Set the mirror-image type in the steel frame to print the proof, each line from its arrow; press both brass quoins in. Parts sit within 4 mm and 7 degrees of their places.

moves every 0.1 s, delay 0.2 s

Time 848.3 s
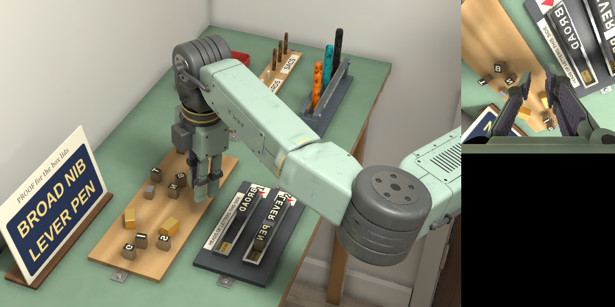C538 R493704487498600504548505412023e554653413

R457503516497541501500
R470506511498529501500
R484505505499515501500
hold
hold
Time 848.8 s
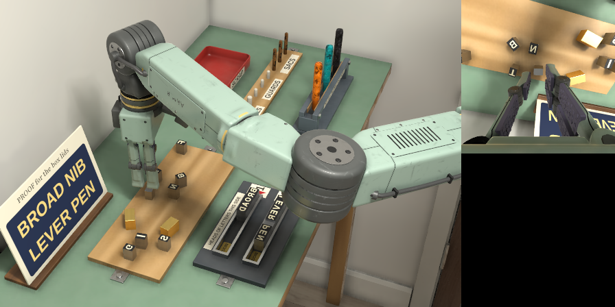C538 R472705495501600500480501402023e538655433

hold
R500504500500500501500
R500510500
R500514500
R500515500
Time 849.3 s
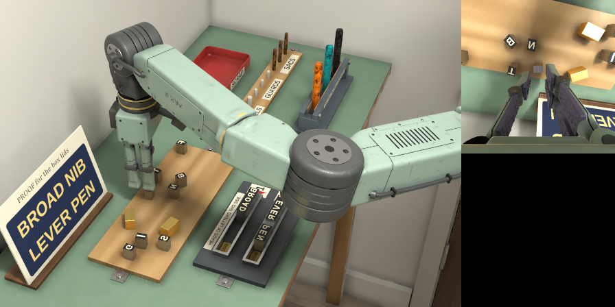C538 R471706495500600500478500402023e537655433

R500511500
R500505499500500500490
R500500500
hold
hold
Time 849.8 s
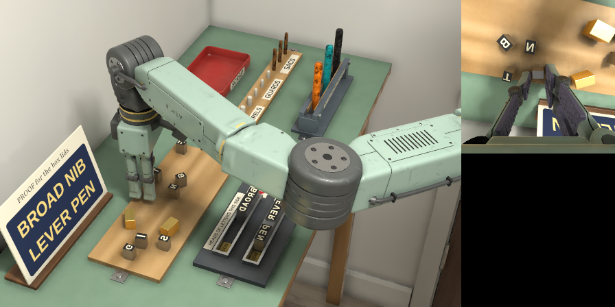C538 R471711495500600500478500402022e537658433

R500499500
R500493500
R500486500
R500482500
R502483499500498500500
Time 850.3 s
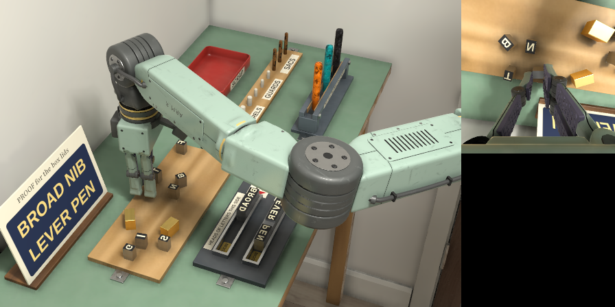C538 R471710495500600500478500402016e537658433

R508487495500491500500
R518491491501482500500
R532496483502469500500
R544499477503457500500
R551500473504450500500e538501454
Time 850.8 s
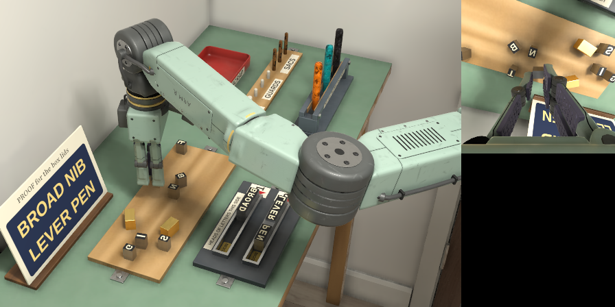C538 R476703493499600501496501400016e540654430

R553500473504448500500e542500456
R551500473503449500500e544498460
R549501474503450501500
R539503479502461501500
R527507486501473500500
